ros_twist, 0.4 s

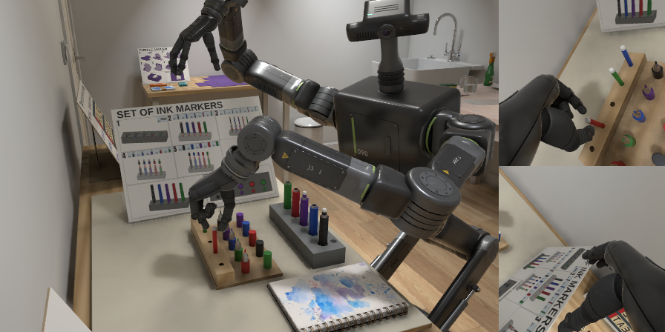R 449 -339 372, 0 0 -100, 100 0 0, 96, tips 15 -12 123, 21 106 124, 4 106 125, -13 107 122, -28 104 102. L 630 17 115, 0 0 -100, -61 79 0, 10, tips 15 -29 124, 15 -65 126, 6 -43 74, -10 -40 66, -22 -39 59. Base. Camera 1026 709 536, -54 -77 -35, -81 58 -2

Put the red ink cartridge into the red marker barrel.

right_twist: {linear: {x: 0.000, y: 0.000, z: 0.000}, angular: {x: 0.00, y: 0.00, z: 0.00}}
right_gripper: {position: 0.096}
right_thumb: {thumb_x: 0.000, thumb_y: 0.000, thumb_z: 0.000}
right_index: {index_x: 0.000, index_y: 0.000, index_z: 0.000}
right_middle: {middle_x: 0.000, middle_y: 0.000, middle_z: 0.000}
right_ring: {ring_x: 0.000, ring_y: 0.000, ring_z: 0.000}
right_little: {little_x: 0.000, little_y: 0.000, little_z: 0.000}
left_twist: {linear: {x: 0.000, y: -0.002, z: -0.016}, angular: {x: 0.00, y: 0.00, z: 0.00}}
left_gripper: {position: 0.000}
left_thumb: {thumb_x: 0.000, thumb_y: -0.008, thumb_z: 0.000}
left_index: {index_x: 0.003, index_y: 0.017, index_z: 0.000}
left_middle: {middle_x: 0.000, middle_y: 0.000, middle_z: 0.000}
left_ring: {ring_x: 0.000, ring_y: 0.000, ring_z: 0.000}
left_little: {little_x: 0.000, little_y: 0.000, little_z: 0.000}
cmd_vel: {linear: {x: 0.000, y: 0.000}, angular: {z: 0.000}}
